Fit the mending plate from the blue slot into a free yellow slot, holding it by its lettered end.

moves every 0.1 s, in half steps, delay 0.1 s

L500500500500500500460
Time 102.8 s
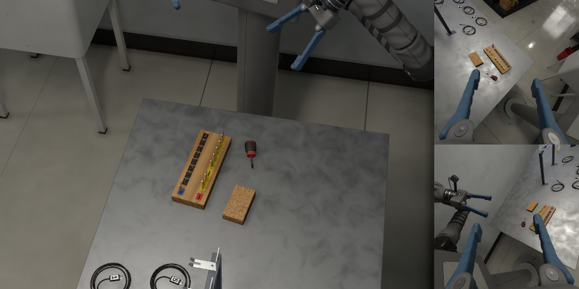C554 R485786579554550432416533457124e391813626 L538808548435573478458489590124e636822548

L494504496500496500460
L483512489499492498460
L466524478501486497500
L447536467500478496460
L430550456500472496460
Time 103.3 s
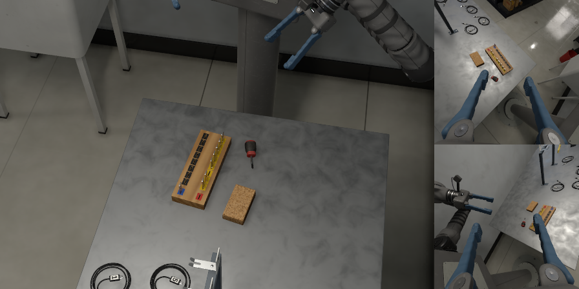C554 R485786579554550433416533457124e391813626 L535810546437574475453490588084e634821547

L414562447500470494460
L405570440500468494460
L399574435500468494462
L397576436498468494500e409494464
L397578436498468494500e415478466
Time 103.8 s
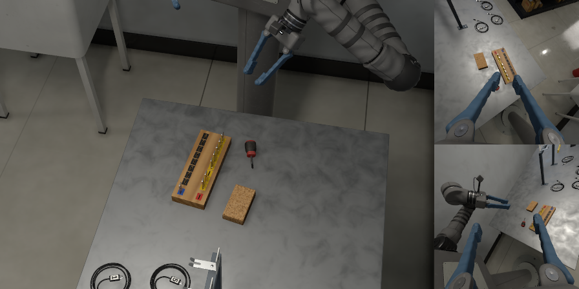C554 R485786579554550433416533457124e391813626 L517823535447577464436491576030e619821538

L397580436498468494500e418462469
L398580434498468494500e417454472
L400582433498468494500e412452475
L402584432500468496500e404452478
L404586433500468496500e400452484
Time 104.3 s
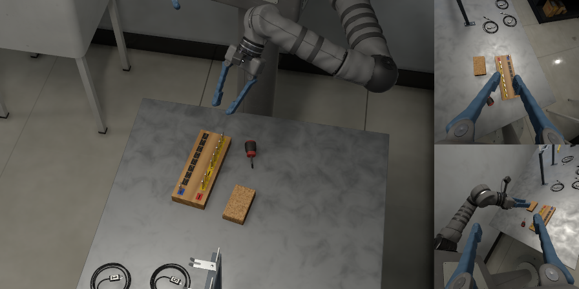C554 R485786579554550433416533457124e391813626 L497839521460579454420495560030e601814532

L406588433500468496500e393454489
L411590433498468494500e387456495
L415592434498468494500e383460501
L426590438499472496500e391470507
L438586444499476496500e405480510
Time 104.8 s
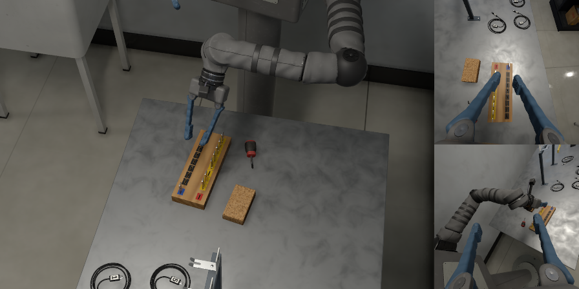C554 R485786579554550433416533457124e391813626 L480856509474581447410498543030e580805529

L454582451499484498500e427486510
L469578458e448490509
L482562468e468490506
L490540480e482492504
L496522489e490492502
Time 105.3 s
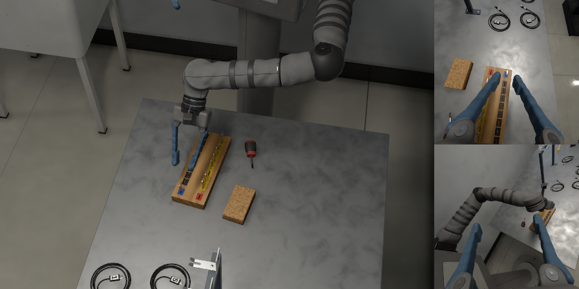C554 R485786579554550432416533457124e391813626 L471873499482581445405501532030e565802531

hold
hold
hold
hold
L498512494
L494524489
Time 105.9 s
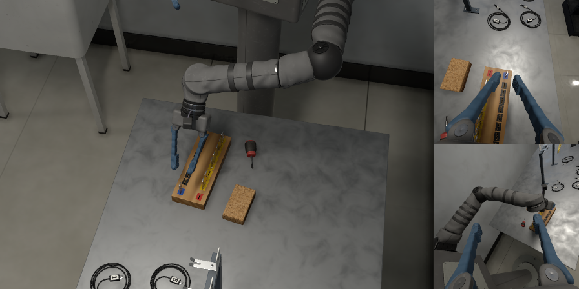C554 R485786579554550433416533457124e391813626 L471875498481581445405500532030e564801531

L491542482
L489552476
L490554474
L491548476
L493538481
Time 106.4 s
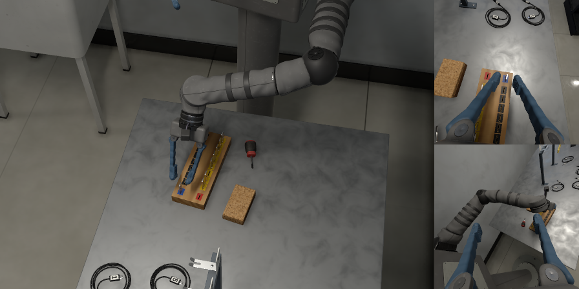C554 R485786579554550432416533457124e391813626 L469883494481581445405500532030e561806532

L495528487
L496518491
hold
hold
L500500500500500500470
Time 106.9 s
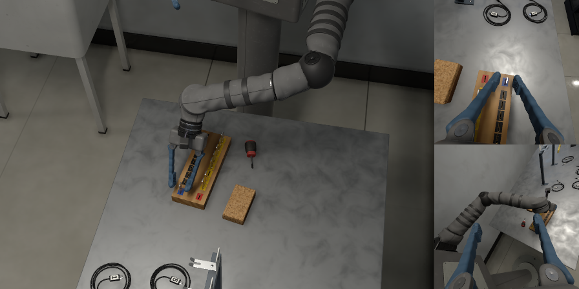C554 R485786579554550432416533457124e391813626 L468888492481581445405500532030e560810532

hold
hold
L500500500
hold
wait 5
L500488500
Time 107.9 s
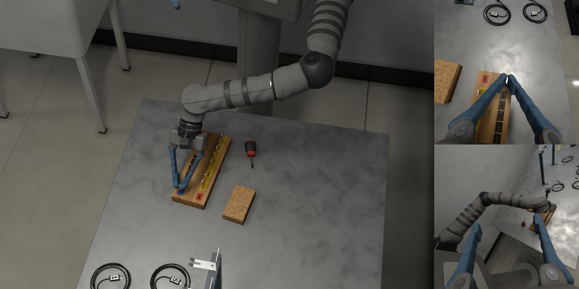C554 R485786579554550433416533457124e391813626 L468888492481581445405500532001e560810532

L500472500
L500448500
L506430504
L523418517
L542418533
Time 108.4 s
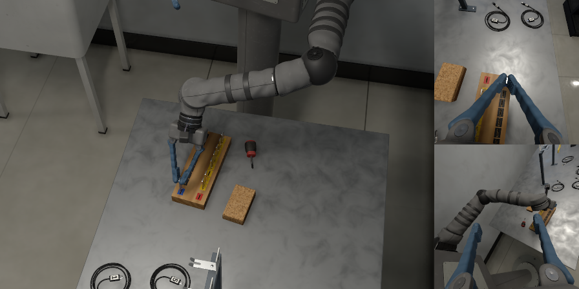C554 R485786579554550433416533457124e391813626 L468880492481581445405500532001e561806532

L563432547
L574452554
L574472555
L568488551
L557504545
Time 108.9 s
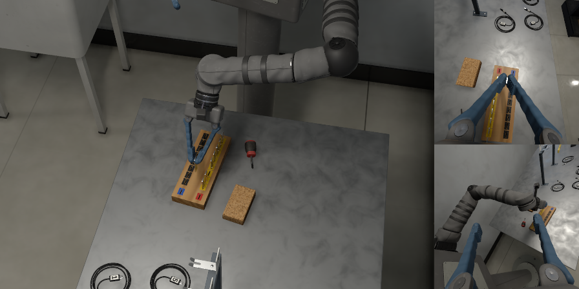C554 R485786579555550433416533457124e391813626 L481868502481581444406500533001e573796530

L547514534
L530520523
L517518511
L506512504
hold
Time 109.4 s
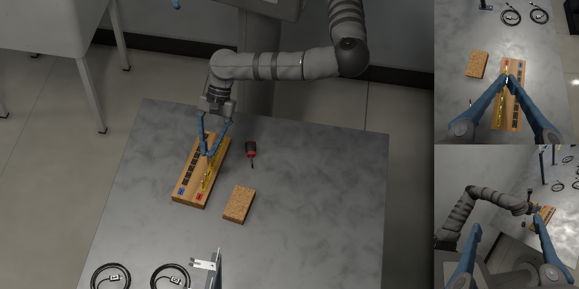C554 R485786579554550433416533457124e391813626 L488871507481581445405500533001e580796529

hold
L500502500
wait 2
L500516500
L500534500
L500550500
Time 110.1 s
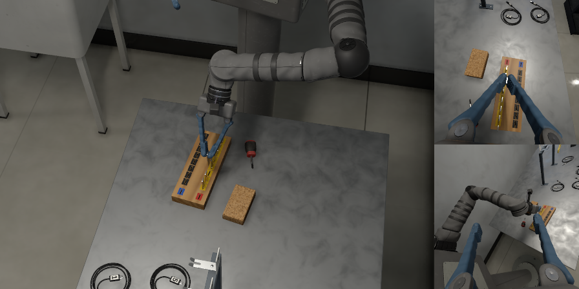C554 R485786579554550433416533457124e391813626 L488872507481581445405500532001e580797529

L500554500
L500546500e496522500
L501534502
L500518500
hold
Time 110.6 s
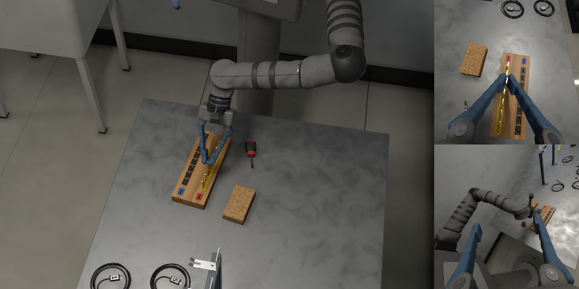C554 R485786579554550433416533457124e391813626 L488881507481581445405500532001e578802529

L500504500
hold
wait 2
L500502500
L500504500
L500508500
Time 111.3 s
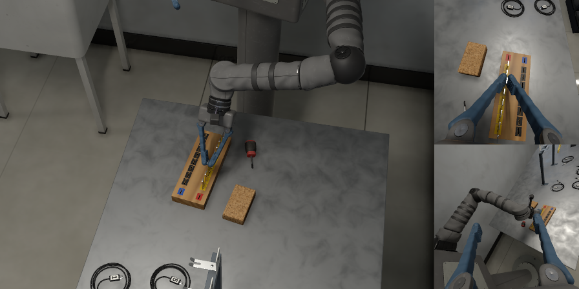C554 R485786579554550433416533457124e391813626 L488882507481581445405500532001e578802529

L500512500
hold
L500506500
hold
hold
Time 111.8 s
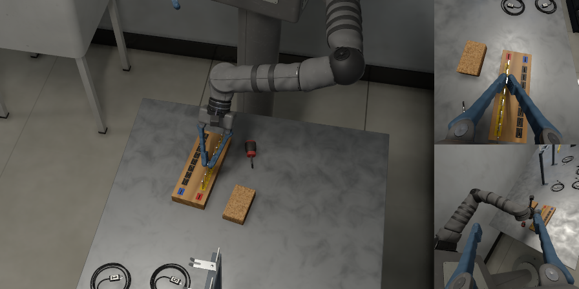C554 R485786579554550433416533457124e391813626 L488884507481581445405500532001e578804529

hold
L500506500
L500512500
L500518500
L500520500
L501518502e498504501
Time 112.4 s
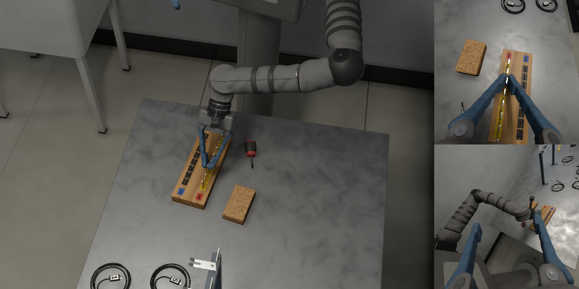C554 R485786579554550433416533457124e391813626 L488886507481581445405500532001e578805529

L501514502e496496500
Le496494500
L500504500
hold
hold
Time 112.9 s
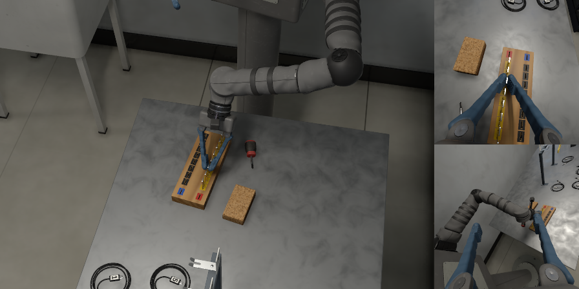C554 R485786579554550433416533457124e391813626 L488888507481581445405500532001e577805529

L500502500500500500524
hold
hold
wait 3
L501492502
L501478504
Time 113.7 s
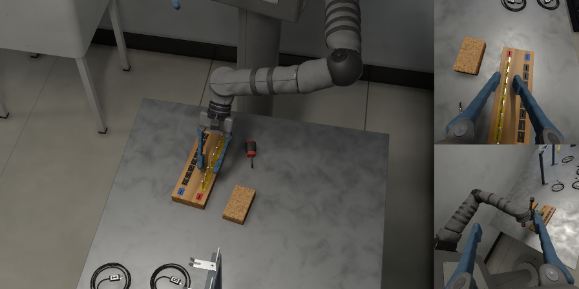C554 R485786579554550433416533457124e391813626 L488888507481581445405500532030e577805529

L504456509500500500540
L506432515500500500540
L508414522500500500540
L511400530500500500540
L513400534500500500540
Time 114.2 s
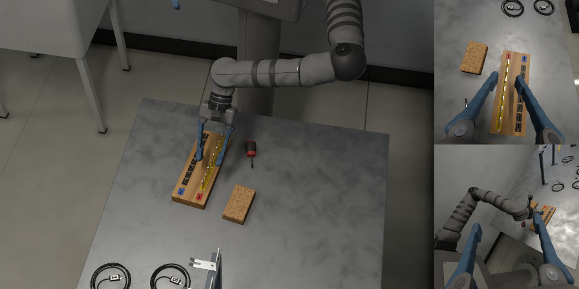C554 R485786579554550433416533457124e391813626 L489879509481581445405500532053e579799529

L513408534500500500540e512432508
L511422528500500500535
L509436524
L506456517
L504474509
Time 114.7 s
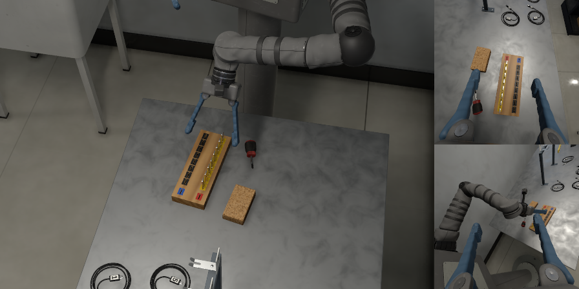C554 R485786579554550433416533457124e391813626 L491861516480581444406499533123e582787531

hold
hold
hold
hold
hold
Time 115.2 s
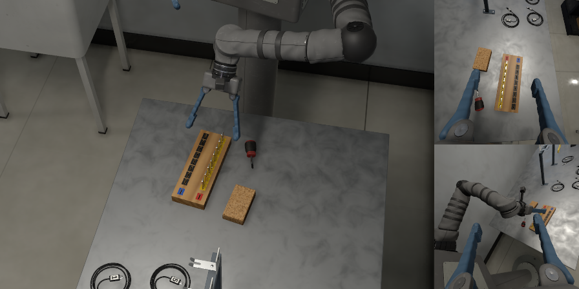C554 R485786579554550433416533457124e391813626 L492858517481581445405500533123e582784531

hold
hold
hold
hold
hold
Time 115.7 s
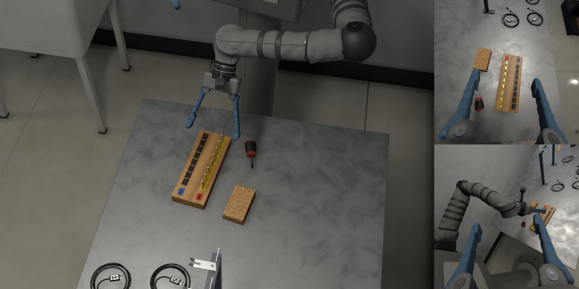C554 R485786579554550433416533457124e391813626 L492858517481581445405500533123e582784531

done
